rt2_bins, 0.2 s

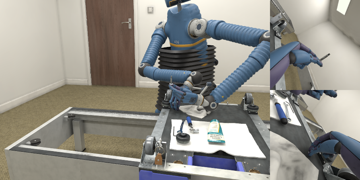R 509 457 18, 28 -2 -96, 96 -7 28, 4, tips 15 31 144, 24 49 142, 7 53 142, -8 33 66. L 628 547 202, 39 -83 40, -90 -43 -2, 0, tips 17 -32 144, 14 -52 143, 7 -36 66, -10 -36 57. Camera 1417 1496 517, -49 -83 -27, -86 51 -2

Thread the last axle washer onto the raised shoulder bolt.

0 127 128 128 128 120 128 250 128 128 128 128 128 128 128 128 128 128 128 128 128 128 128 128 128 128 255 128 128 128 128 128 128 128 128 128 128 128 128
